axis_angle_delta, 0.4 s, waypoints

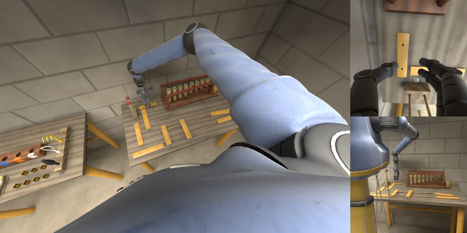R 838 42 92, 0 0 -100, -100 -7 0, 50, tips 0 -37 177, 15 36 178, -15 36 178. Base. Head -16 58. Camera 125 -22 928, 50 -14 -85, -28 -96 0

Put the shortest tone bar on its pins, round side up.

position: 0.0 0.0 0.0; rotation: 0.68 -0.12 -0.72 0.4; gripper: 5.4; thumb: 0.0 -0.3 0.1; index: 0.0 0.3 0.1; middle: 0.0 0.3 0.1
base: 0.0 0.0 0.0
